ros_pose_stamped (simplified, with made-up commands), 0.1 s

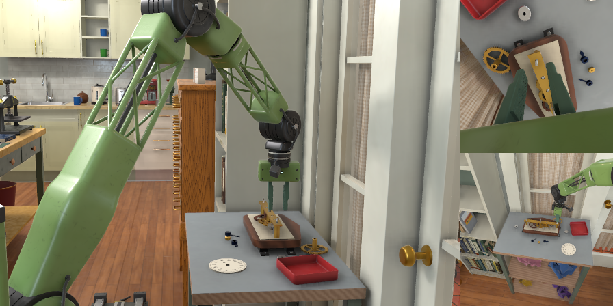R 786 0 125, 0 0 -100, -71 71 0, 30. Base. Camera -353 -889 526, 72 68 -16, 69 -72 1
pose: {position: {x: 0.7861, y: 0.0000, z: 0.1246}, orientation: {x: -0.384, y: 0.923, z: -0.001, w: 0.001}}
gripper: {position: 0.0304}
base: {forward: 0.0000, left: 0.0000, turn_left: 0.000}

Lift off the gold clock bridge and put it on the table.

pose: {position: {x: 0.8187, y: 0.0394, z: 0.1396}, orientation: {x: -0.397, y: 0.918, z: -0.001, w: 0.001}}
